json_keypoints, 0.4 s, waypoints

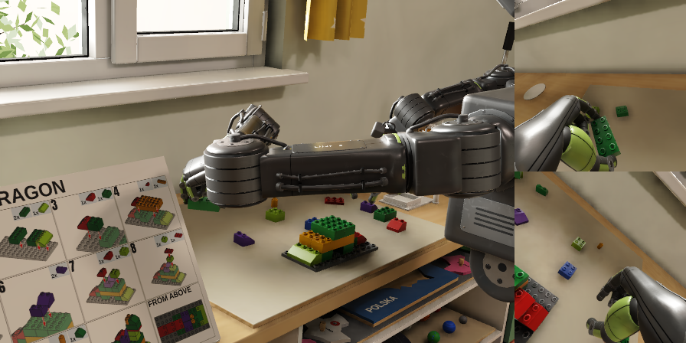R 434 -110 92, -6 0 -100, 100 3 -6, 19, tips 16 22 124, 15 69 125, 7 44 74, -10 40 66, -21 39 59. L 587 219 102, 23 -26 -94, -78 -63 -1, 39, tips 15 -11 124, 15 -84 125, 6 -44 64, -10 -41 57, -21 -41 52. Base. Camera -398 1085 558, 67 -69 -28, -70 -71 6
{"right": {"points": [440.7, -110.5, 211.5, 414.5, -110.5, 92.8, 453.2, -109.5, 90.6], "thumb": [15.5, 22.5, 124.1], "index": [15.3, 68.7, 125.3], "middle": [6.5, 43.7, 74.2], "ring": [-9.9, 39.8, 65.7], "little": [-21.5, 38.7, 59.5]}, "left": {"points": [559.3, 251.0, 214.9, 564.0, 201.0, 102.1, 609.8, 237.9, 102.9], "thumb": [14.9, -10.6, 124.3], "index": [15.4, -84.2, 125.2], "middle": [6.4, -44.5, 63.7], "ring": [-9.8, -40.9, 57.4], "little": [-21.3, -40.8, 52.1]}, "base": [0.0, 0.0, 0.000]}

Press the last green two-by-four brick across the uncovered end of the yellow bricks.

{"right": {"points": [482.3, -199.6, 191.2, 459.8, -200.9, 71.6, 499.5, -198.2, 70.7], "thumb": [15.5, 22.0, 124.5], "index": [15.4, 71.1, 125.7], "middle": [6.5, 43.8, 74.4], "ring": [-10.0, 39.9, 65.3], "little": [-21.2, 38.7, 59.5]}, "left": {"points": [472.1, 194.3, 227.0, 464.8, 148.7, 114.1, 506.5, 161.9, 114.5], "thumb": [16.0, -21.9, 123.6], "index": [16.1, -73.2, 124.6], "middle": [6.4, -44.9, 62.9], "ring": [-10.4, -41.3, 57.0], "little": [-21.3, -41.6, 51.3]}, "base": [0.0, -0.1, 0.000]}
